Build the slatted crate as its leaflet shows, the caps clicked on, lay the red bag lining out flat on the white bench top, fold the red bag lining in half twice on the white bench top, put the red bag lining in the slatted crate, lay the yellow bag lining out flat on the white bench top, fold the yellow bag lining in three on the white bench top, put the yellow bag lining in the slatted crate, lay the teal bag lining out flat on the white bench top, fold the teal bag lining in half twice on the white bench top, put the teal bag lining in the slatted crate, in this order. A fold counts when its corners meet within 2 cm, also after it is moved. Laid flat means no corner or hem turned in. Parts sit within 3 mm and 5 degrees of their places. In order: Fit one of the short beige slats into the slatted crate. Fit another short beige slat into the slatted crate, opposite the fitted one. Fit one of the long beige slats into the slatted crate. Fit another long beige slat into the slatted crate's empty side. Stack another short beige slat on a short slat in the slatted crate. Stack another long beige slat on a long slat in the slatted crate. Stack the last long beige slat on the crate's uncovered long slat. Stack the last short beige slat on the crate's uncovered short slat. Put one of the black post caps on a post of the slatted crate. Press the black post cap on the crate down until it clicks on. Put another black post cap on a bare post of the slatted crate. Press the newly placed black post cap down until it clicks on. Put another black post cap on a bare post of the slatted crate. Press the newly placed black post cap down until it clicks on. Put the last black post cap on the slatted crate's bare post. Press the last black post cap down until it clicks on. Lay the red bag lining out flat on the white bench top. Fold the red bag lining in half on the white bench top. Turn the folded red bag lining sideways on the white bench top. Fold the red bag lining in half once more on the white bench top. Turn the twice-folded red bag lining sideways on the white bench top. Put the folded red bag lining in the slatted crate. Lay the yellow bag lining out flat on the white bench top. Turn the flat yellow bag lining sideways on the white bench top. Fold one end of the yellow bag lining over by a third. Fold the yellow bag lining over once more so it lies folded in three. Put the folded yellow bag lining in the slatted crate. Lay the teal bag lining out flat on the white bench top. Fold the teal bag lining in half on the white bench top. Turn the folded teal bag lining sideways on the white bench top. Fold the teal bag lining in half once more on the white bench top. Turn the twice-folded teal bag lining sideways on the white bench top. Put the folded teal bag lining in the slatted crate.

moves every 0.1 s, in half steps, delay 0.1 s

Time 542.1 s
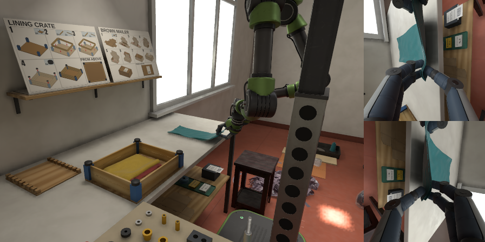C517 R576614593423562516441422521002t500493644i512518645m488506647e679532550 L559614565452562562544578456000t500507645i512492647m488494647e571544455

R510362495494508511500t500509496i500496499m500488496 L509362492511492499500t500489495i500509496m500510496
R510362495494508511500i500496499m500488495 L509362492513492500500i500510496m500511496
R508366494494508511500t500510495i500496498m500487494 L509368492513492500500t500488494m500511495
R503390499494506506500t500512495i500495499m500486494 L503392497510492497500t500487493i500511495m500512494
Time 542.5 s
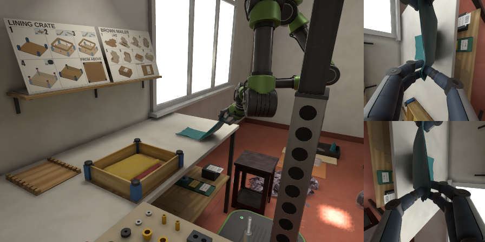C517 R578591592421558517447420526000t500494644i512516645m488506648e685526544 L560591564450558564547580463000t500506645i512492646m488494647e568542449

R494424504492504499500t500513494 L493426502503494492500t500486493
R475476517487502487500i500495498m500485493 L474478514493496483500
R457522528481502476500i500494498 L457524526484498473500
R440558539476502466500t500513493m500484493 L441558537479500463500
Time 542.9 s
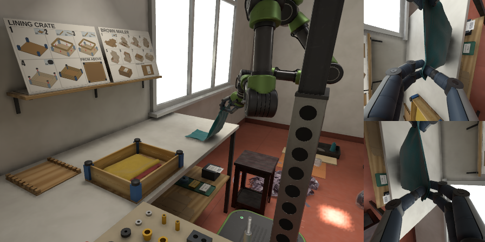C517 R576578592422560517447422533000t500494645i512515645m488507648e681528544 L559578564451560563553578466000t500506645i512492646m488494647e572543452

R432576545474500459500 L433576543476500460500
R430582546474500457500 L430582544476500458500
R433578543477500461500 L433578541477500461500i500511495
R446562534481500468500 L445562532481500468500
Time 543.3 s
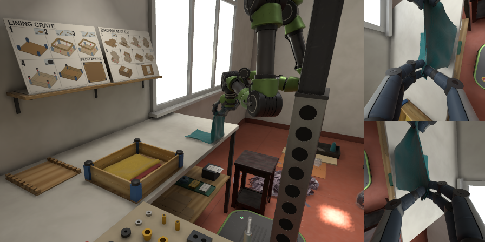C517 R568588598434575508434438542000t500494645i512514645m488507648e665540554 L550588570464575555566562458000t500506645i512493646m488494647e577546463

R460544524487500477500 L461542523486500478500
R478524514 L479524512
hold
Rt500511495i500497499m500486494 Lt500489495i500510496m500510496
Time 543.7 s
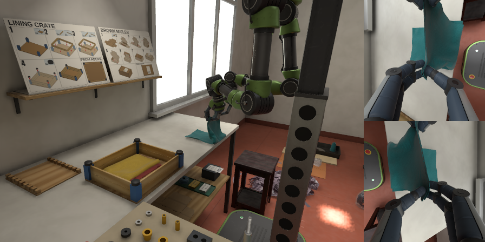C517 R560597603447584501426452547000t500494645i512514645m488507648e650546564 L543597575476585548574548453000t500506645i512493646m488494647e575548476

Rt500513494i500496499m500485493 Lt500487494m500512495
Ri500495498m500484493 Lt500486493i500511495
hold
Lt500488494i500510496m500510495
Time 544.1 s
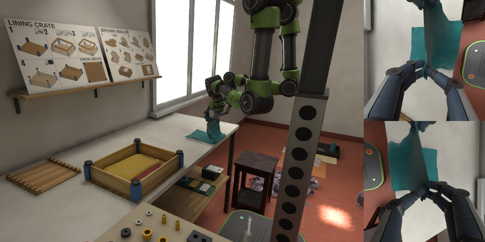C517 R560597603447585501425453547000t500494645i512514645m488507648e649546564 L543597575476585547575547453000t500506645i512493646m488494647e575548477

Rt500514493 Lt500487493i500511495m500512494
R497500501 L498500499498498499500t500486493
R490502509498498499500 L492504504499498497500
R476512519499498497500 L482514515499498497500
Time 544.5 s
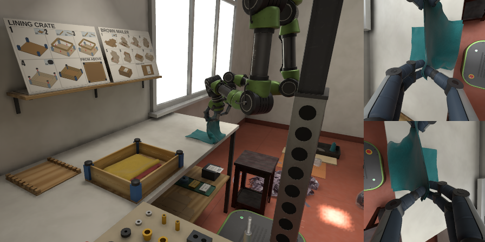C517 R560598603447585501425453547000t500494645i512514645m488507648e648546565 L542598575476585547575547453000t500506645i512493646m488494647e575548477

R460528531497496495500 L468528525497498495500t500489495i500510496m500510496
R447544539496498492500 L455544533496496494500t500487494m500511495
R439560543494498492500 L445558536494496492500t500486493i500511495m500512494
R438568540495498490500 L442570535495498490500
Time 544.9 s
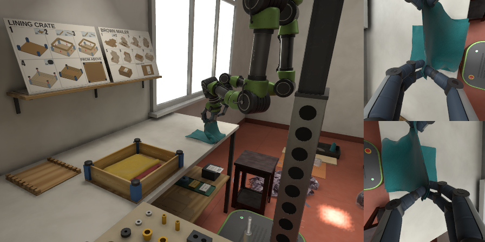C517 R555601607449586499423455546000t500494645i512514645m488507648e642548569 L538602578477586546577545454000t500506645i512493646m488494647e573548482

R441574537493500489500 L442574533493500489500
R444572534492500487500 L443574531492500487500
R449570531492500487500 L448572529490500486500
R452566528492500485500 L451566526492500485500
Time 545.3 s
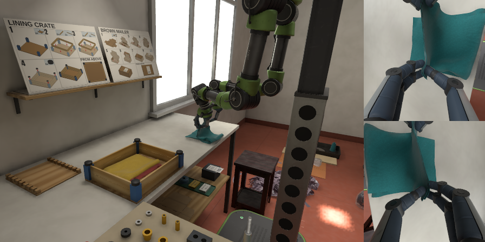C517 R543615614455589494420463548000t500494645i512514645m488507648e624548580 L528615585484590541580537452000t500506645i512493646m488494647e564547497

R460560524494500487500 L458562524492500487500
R466552518495500490500 L464552518495500490500
R476542515496500492500 L472544514496500494500
R482530511 L480532508
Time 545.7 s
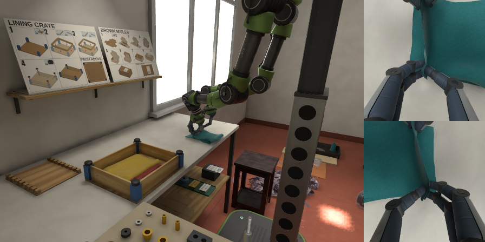C517 R537624618461592491418470549000t500494645i512514645m488507648e615546586 L522624589490592538582529451000t500506645i512493646m488494647e558544506

R487518508 L487520506499500497500
R492510506t500511494m500486493 L492510504t500489494i500509495m500510495
R492502504t500502497i500498500m500496496 L493502502t500498498i500502498m500501498
R494498504t500492500i500502501m500506498 L493498502t500508500i500494500m500492500
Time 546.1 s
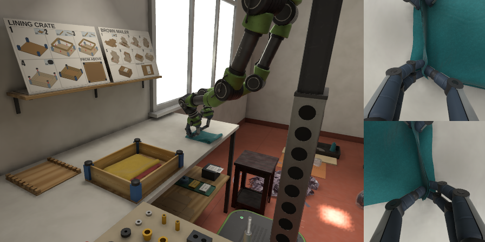C517 R534629619463592490417472549000t500494645i512514645m488507648e609544590 L519629590492593537583527451000t500506645i512492646m488494647e553541511

R494496504t500488501i500503502m500510499 L493496502t500512501i500491500m500489500
R492488506t500487502m500511500 L490488503499500502500t500513502i500490501m500488501
R490478505501500503500t500493501 L487476506501500504500t500507501i500494501m500493501
R485460508504500508500m500503500 L485460508504500508500m500497500
